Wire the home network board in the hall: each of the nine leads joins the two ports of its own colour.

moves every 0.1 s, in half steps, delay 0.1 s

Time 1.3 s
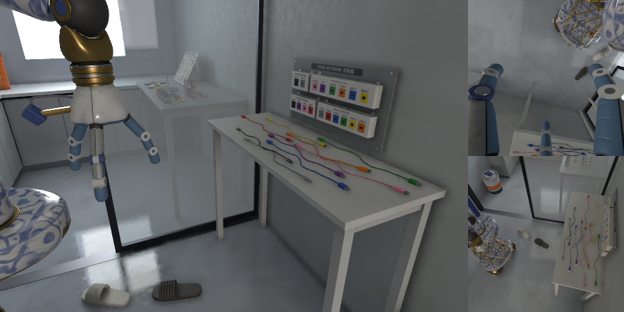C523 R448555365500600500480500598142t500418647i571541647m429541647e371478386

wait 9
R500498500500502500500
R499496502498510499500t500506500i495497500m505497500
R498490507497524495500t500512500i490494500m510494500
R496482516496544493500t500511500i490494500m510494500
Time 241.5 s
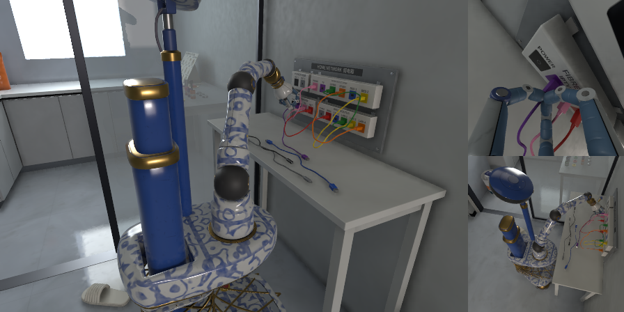C523 R571583597558576529566477428001t500489632i505502629m492505633e507542503

hold
R510500498t500507497i495498498m509494494
R505500497t500493507i509506509m495502505
Rt500475513i525515514m477512512
R501500498t500469512i530518514m470516512
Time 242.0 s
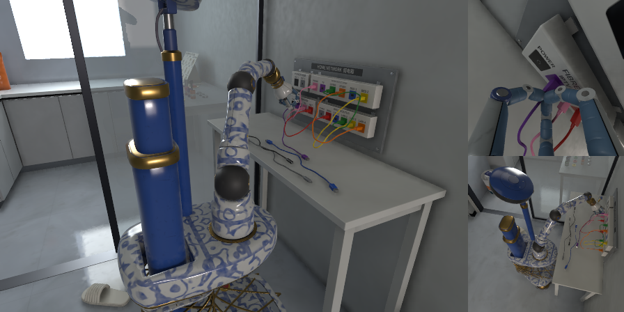C523 R571582597558576529566477428002t500489633i505502631m492505634e507541503

R490500492498498500500t500473507i536522513
R469494485492494500500t500488502i525515507m482510503
R442490473478480501500i522512503m488507501
R416494468464464503500i509505501m492506501
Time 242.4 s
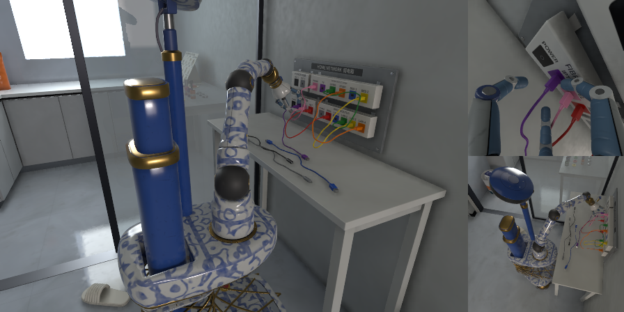C523 R568582595558576528567475430067t500458646i535521646m464520646e505540501

R407498466454452505500t500499500i499499500m498502500
R415504466449446509500t500499500i494496500m503498500
R426506461448442507500m505497500
R436506452448440505500
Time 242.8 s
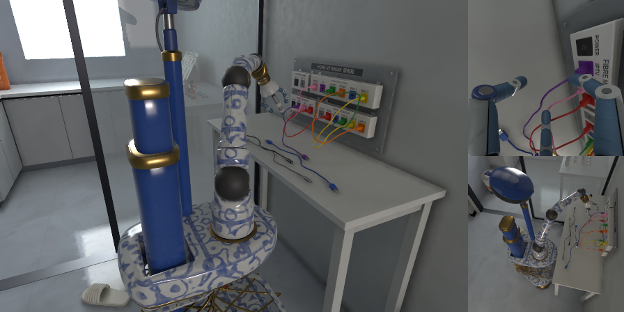C523 R549582588548586520585461464077t500457646i541524647m458524646e502536496

R448506441448440505500
R460502432447442503500
R472500420445444503500
R482498414446444507500
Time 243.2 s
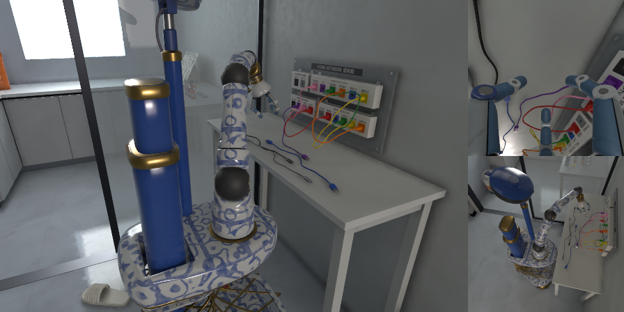C523 R538583576540592506590460519072t500457646i538522646m462522646e502533492

R493496407447446511500
R498496403448446513500
R507502403446446516500
R512504402447446519500
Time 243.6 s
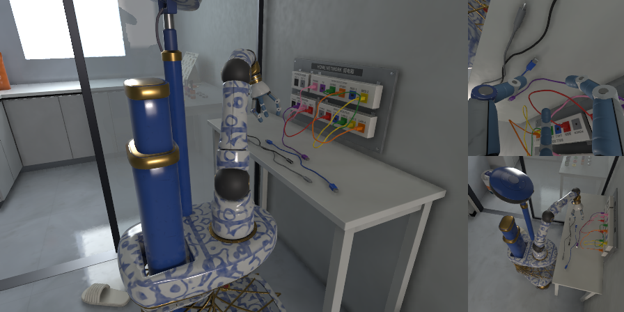C523 R536583556536592487574481565072t500457646i538522646m462522646e503529484

R520508400448444523500
R525510401451444525500
R531516403451444527500
R538520404452446529500
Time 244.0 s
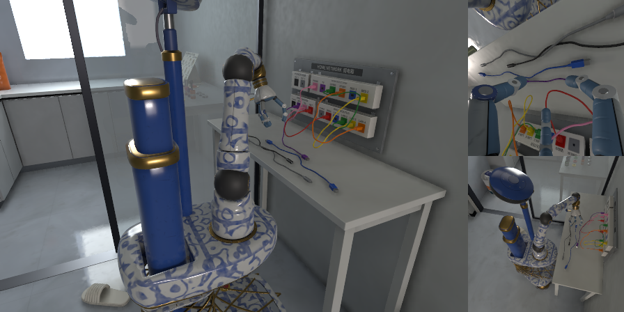C523 R539584535531589467541518589072t500457646i538522646m462522646e504526475

R542522405452446531500
R544524406452446531500
R547526408451448533500
R547526410451450535500
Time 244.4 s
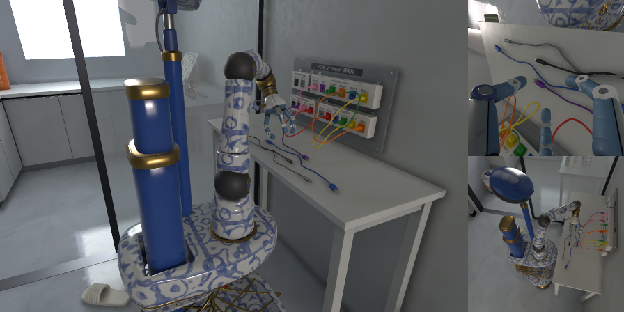C523 R548589515530582450497553585072t500457646i538522646m462522646e505524469

R544522419457456534500
R534518432466462529500
R525514452475472523500
R517510469485482514500
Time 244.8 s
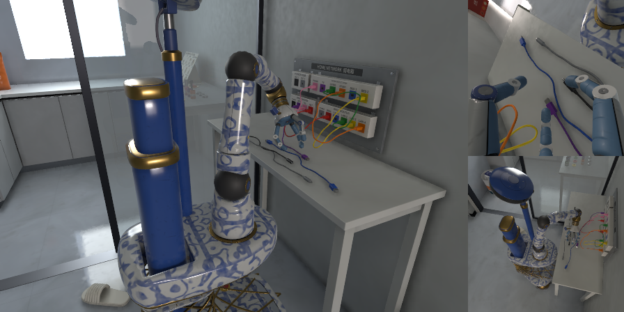C523 R557593497530571437458569558072t500457646i538522646m462522646e507524466

R511506485491490506500
R504502493
hold
hold
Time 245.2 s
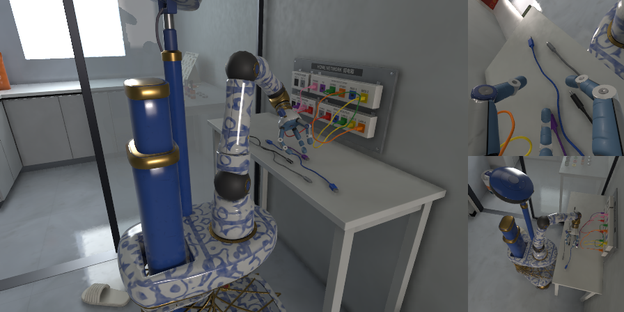C523 R559595493531568434448570549072t500457646i538522646m462522646e507523465

hold
R498506500
R498514500
R498522500
R500526498
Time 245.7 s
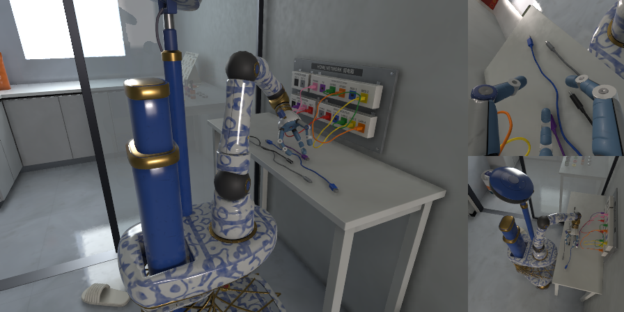C523 R559596493531568434449570549072t500457646i538522646m462522646e507524466

R500528498
R500524500
R499516502
R499510502
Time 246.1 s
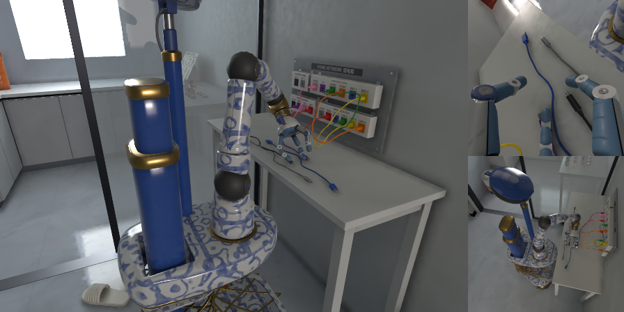C523 R559602493531568434449571549071t500457646i538522646m463521646e508524468

R489504513
R480502526
R475500533
R475500533m499502500
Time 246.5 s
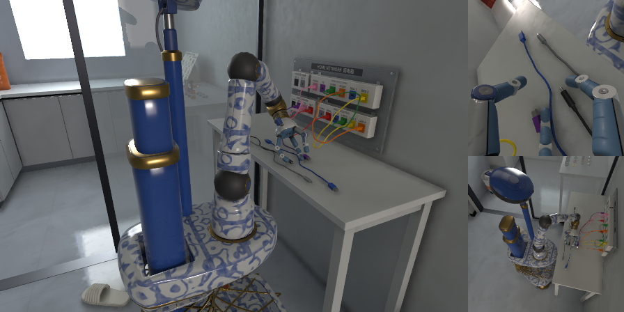C523 R557603496531568434449571549071t500457646i538522646m463520646e508525470

R475500533
R477498531m499503500
R488496519
R500490508
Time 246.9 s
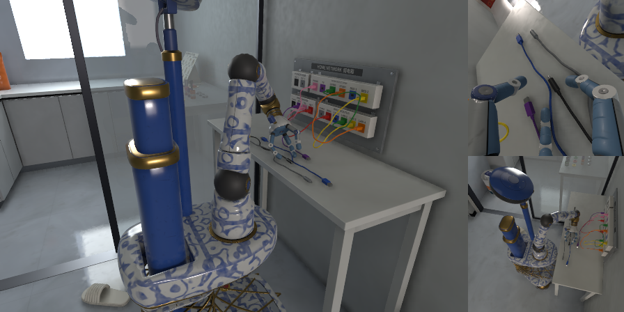C523 R552603503531568434449571549071t500457646i538522646m463521646e508526474

R504478501m500501500
R502470500m500499500
R502470500
R502478500
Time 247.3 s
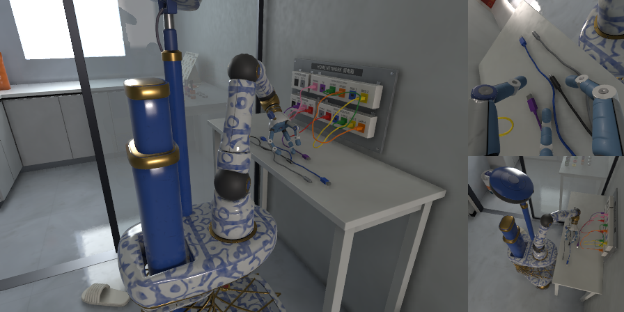C523 R552599504531569434448570549072t500457646i538522646m462523646e508526473

R500484500
R500490500
hold
hold
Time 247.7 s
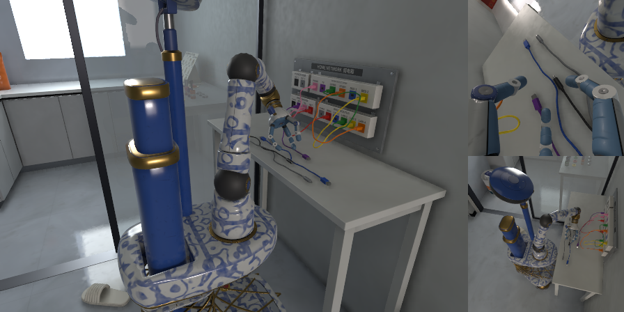C523 R552595504531569434448570549072t500457646i538522646m462522646e508525472

hold
R516510504505498497500t500505494i495497493m505497493
R532520511513498495500t500509490i490494487m510494487
R536524514515498494500t500511487i490494487m510494487
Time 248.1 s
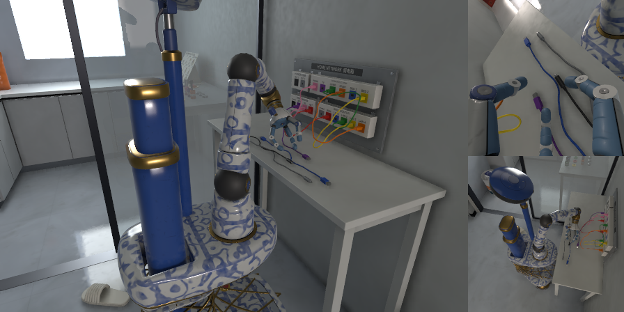C523 R554597505533570436449570550064t500460643i535520643m465520643e508525472

R534522512515498494500t500511491i491495492m509495492
R532520511514498497500t500507496i491495497m509495497
R528516512512498497500i490495499m510494499
R525514510512498497500t500502500i491495500m509495500
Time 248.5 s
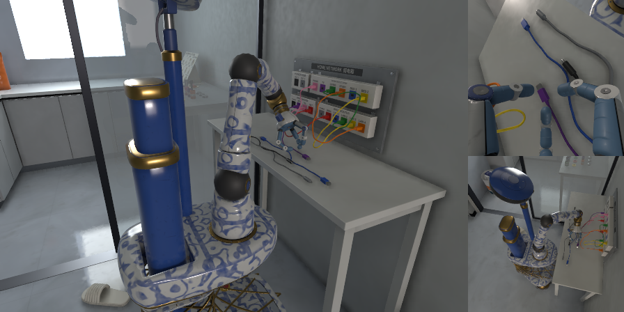C523 R561601507535575444451566557038t500472633i523513633m477513633e509525472

R522514507510498498500t500505500i496497500m504498500
R518512506508498498500t500506500i497498500m503498500
R516510506508498498500t500505500
R514506505t500504500
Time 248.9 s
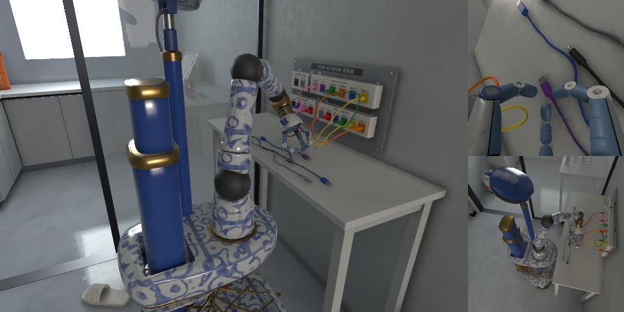C523 R566604509537578449451563560025t500477633i517509633m484510632e510526473

R509506502504500499500t500504500
R505504503504500499500t500503498i495497497m505497497
R504502501t500502499i499500500m501500500
R502510500t500503498i496498498m504498498
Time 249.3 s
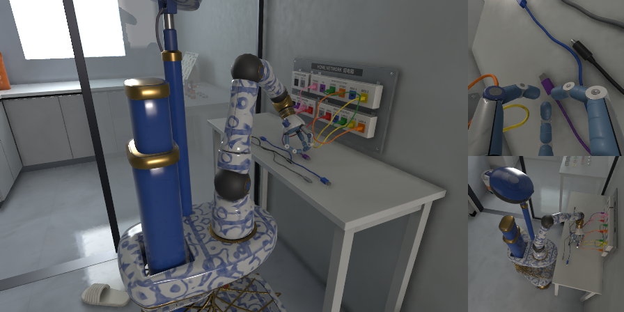C523 R568606510538579451452562562018t500481632i514508632m486508631e511526472

R501518498t500501501i502501502m498501502
R501518496i502501501m498501501
R502514493
R502508493
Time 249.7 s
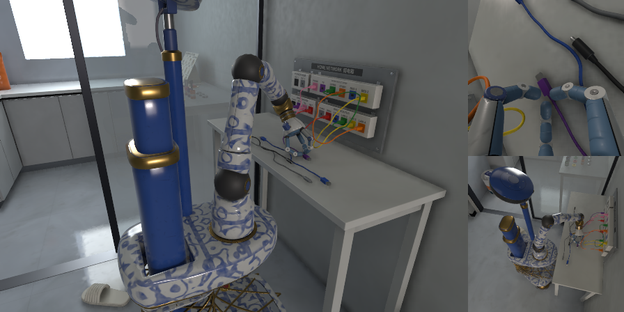C523 R568609509538579451452562562018t500483632i514508632m486508632e511526473

R501504496
hold
hold
R501504498t500503500i498500501m502500501
R501508498t500505500i496499501m504498501
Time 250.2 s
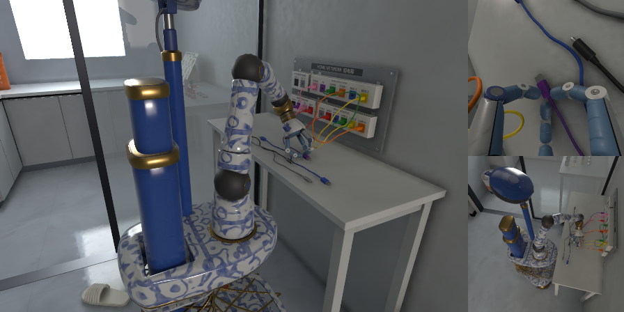C523 R568609509538579452452561562018t500483633i515508632m485508632e511526473

Rt500505500i496499501
R501508496t500505500i496499500m505499500
R501508496t500505500i495499500m505499500
Rt500501499i497500499m503500499
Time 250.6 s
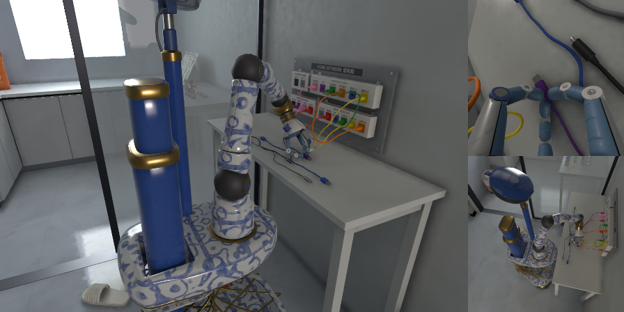C523 R568610509538579452452561563010t500488633i512505633m488505633e511526473

R501506498t500503498i494498497m506498496
R501502498t500504498m507498496
R501494498
R501486498m507498496
R493476496t500503498i494498496m506498495
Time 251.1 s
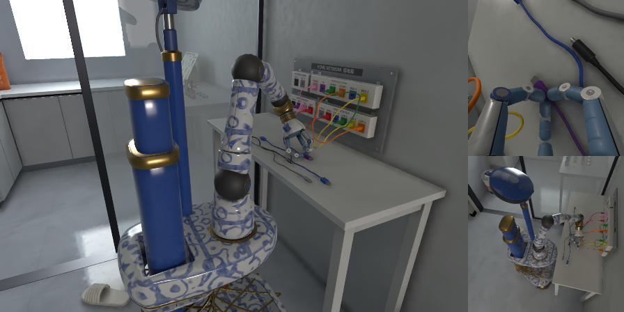C523 R568609509538579452452561562005t500491631i510505632m490505633e511526472

R484472494t500503499i493497496m507497496
R486476493t500503498m507497495
R493484496i492496495m508497495
R498492499t500504498i491496494m509496494
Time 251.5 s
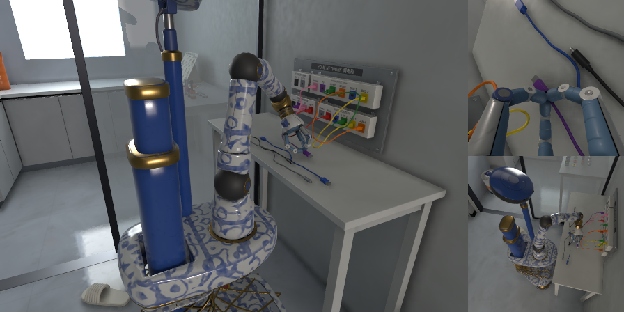C523 R566604507538579452452561562002t500493630i509504632m491504632e509525469

Ri490496493m510496493
Rt500505498i490495493
Rt500505497i489495492m511495492
hold
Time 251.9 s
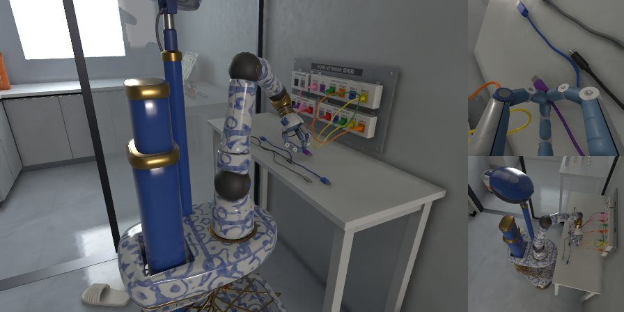C523 R566603507538579452452561562002t500494630i509504632m491504632e509524469

R493498498500496500500m512495491
R483492496499488502500
R470478503499474504500
R461460524497458505500
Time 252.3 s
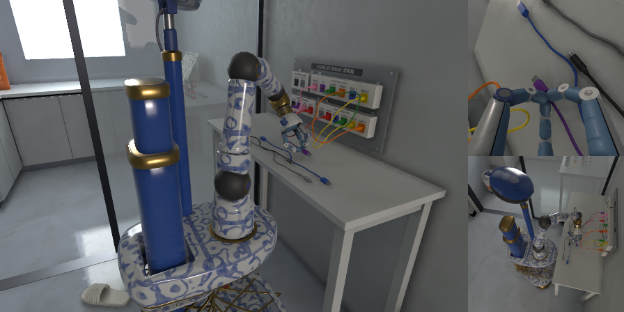C523 R564603507539579453449561560002t500494630i509504632m491504632e508524467

R456442546497448503500
R459430566496444499500
R468424576495444497500
R475422583495442497500
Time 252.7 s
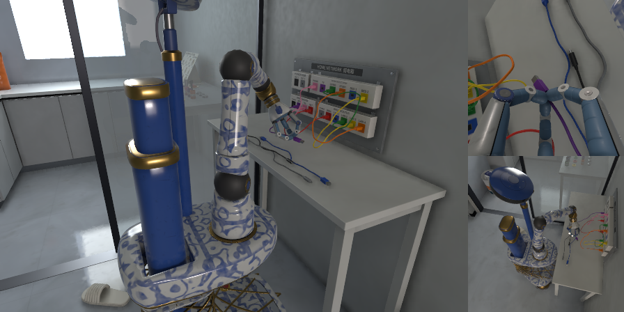C523 R556591516552579467430561537001t500494630i509504632m491504632e503522460

R486424582495442497500
R500424581497442495500
R520428578496442493500
R541432574496442491500
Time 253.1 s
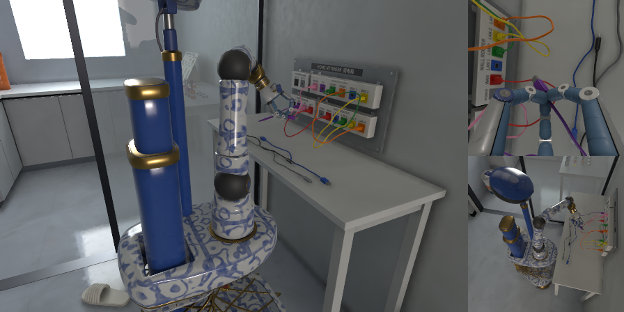C523 R553575534563577489423564503001t500494630i509504632m491504632e501522460

R560438567497444488500
R575442561499446486500
R582450554500452485500
R580464546501464487500
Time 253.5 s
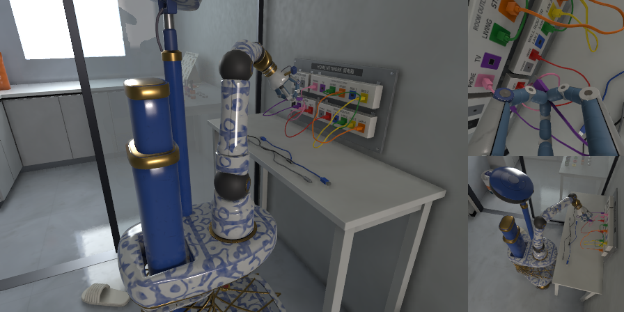C523 R564561550568572514433568470001t500494630i509504632m491504632e503523462

R567476535502476491500
R549488523503488495500
R530496513
R516500506
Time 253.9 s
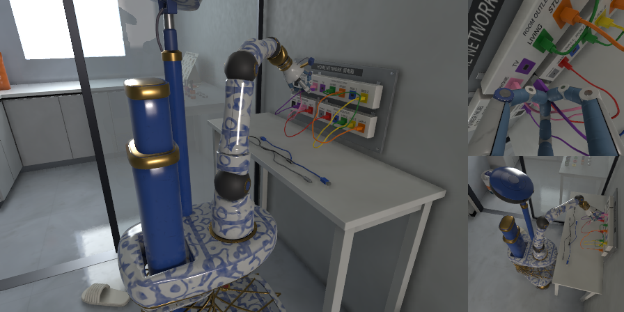C523 R578555558568568527444572459001t500494630i509504632m491504632e506523465

R507500502
hold
hold
R502500500
hold
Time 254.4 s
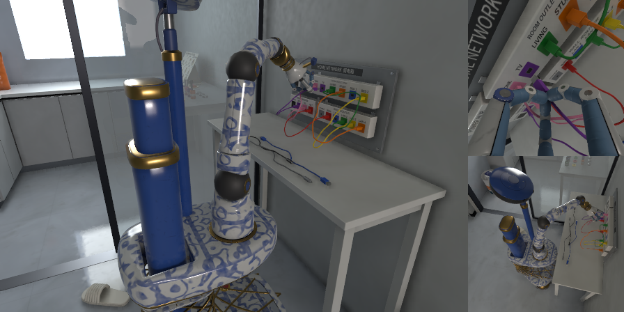C523 R580555559568568528445573459001t500494630i509504632m491504632e507524466

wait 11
R507500502
R514502507
R517502508500500502500
R517502508
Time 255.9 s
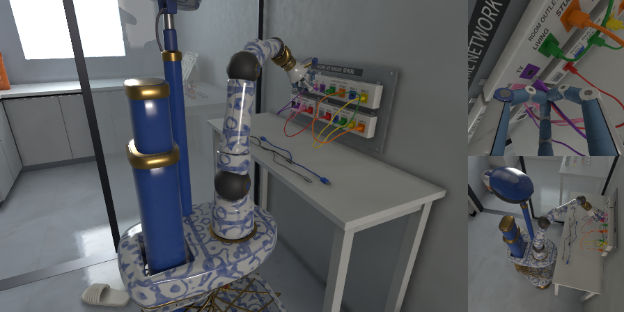C523 R581556560568568528445573459001t500494630i509504632m491504632e508524467

R517500508
R516500506
R511500503e498502509
R509500502
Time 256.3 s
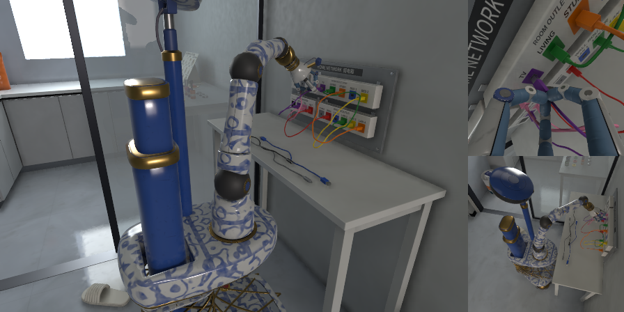C523 R584556562567568528444572459001t500494630i509504632m491504632e510525470

hold
hold
hold
hold
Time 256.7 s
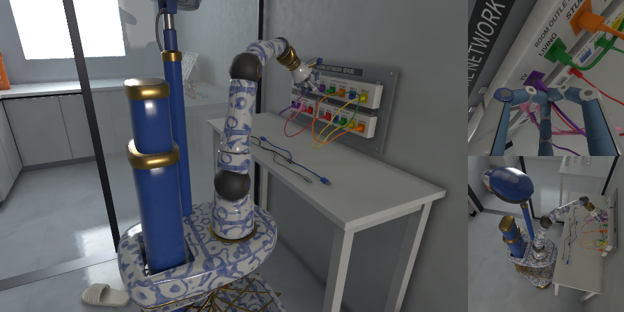C523 R585556562567568528444572459001t500494629i509505632m491504633e509525471

hold
R507500502
R511502503
R514502505
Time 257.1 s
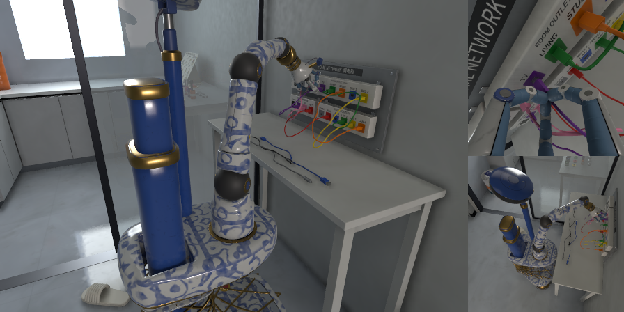C523 R585556562567568528444572459001t500495629i509505632m491504632e509525471

R516502504
R518502506
R520504505
R522506505
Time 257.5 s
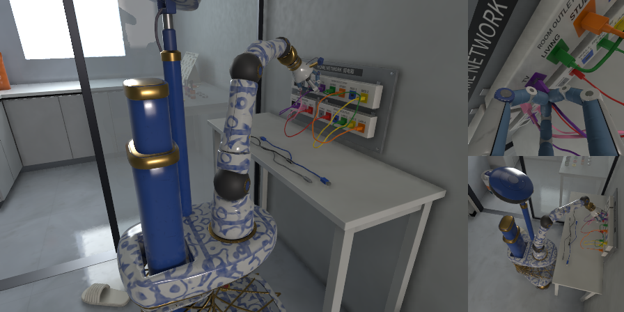C523 R586556563567568528444572459002t500496629i508507632m491506632e510525472

R524506506
R524506506
R524508506
R524508506
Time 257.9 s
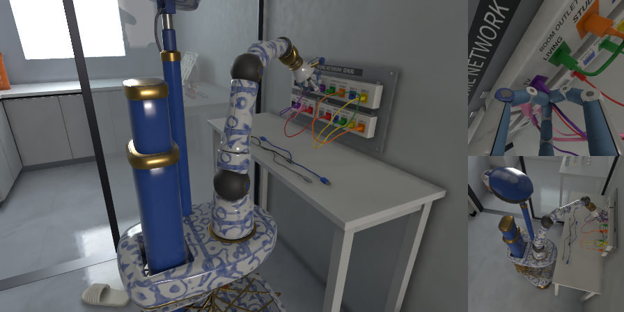C523 R588556563567568528444572459002t500496628i508508631m491507632e511526473

R522508505
R513506503
R504504499
R504504499
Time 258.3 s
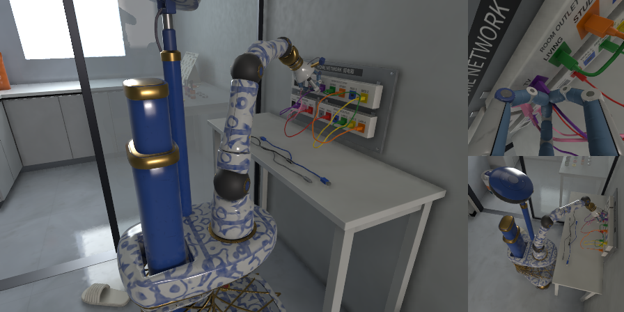C523 R588555563567568528444572459002t500496628i508508631m491507632e511526473

hold
R506504500
hold
Rt500503499m512493492
R504504499t500500501i493494495m508495495
Rt500495503i499498499m502499498
R502504500t500491504i504501500m497502500
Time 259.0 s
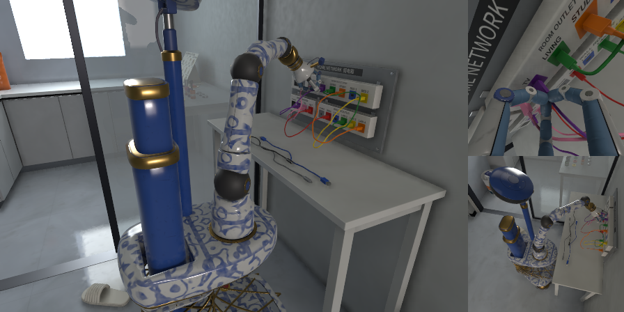C523 R587556563568568528444572460002t500494629i508506632m491505632e510525472

R500502498t500491504i505502501m496503500
R488500493500502500500t500491504
R469498485505502503500t500492504
R442492473516510513500t500496501i501500500
